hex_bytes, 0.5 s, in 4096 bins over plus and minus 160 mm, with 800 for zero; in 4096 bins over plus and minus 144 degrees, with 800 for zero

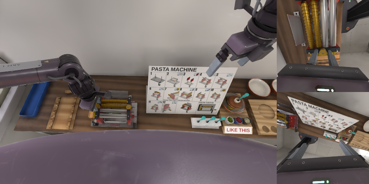R 277 335 258, 0 100 0, 94 0 34, 110. L -209 626 241, 0 100 0, -20 0 -98, 32. Base. Head 0 63. Camera 772, 0 89 45, 100 0 0

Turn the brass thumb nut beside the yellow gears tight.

8008008008008008000007FC8048027FF80169AFA8800800800800800
